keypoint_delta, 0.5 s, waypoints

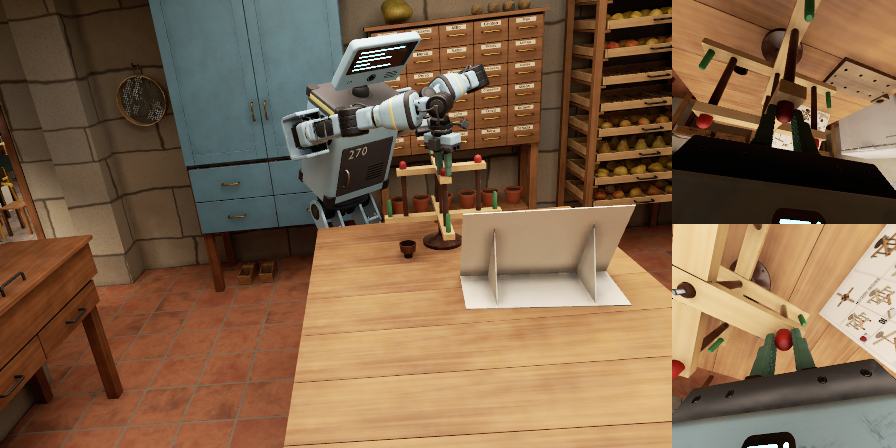R 290 470 1561, 3 100 -1, 60 -2 -80, 23. L 309 467 1810, 6 82 -57, 100 -1 8, 22. Base. Camera 1567, -4 36 93, 99 11 0

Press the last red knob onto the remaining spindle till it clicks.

R501501499488501515509500488 L500501499478500498522499502 B500500500
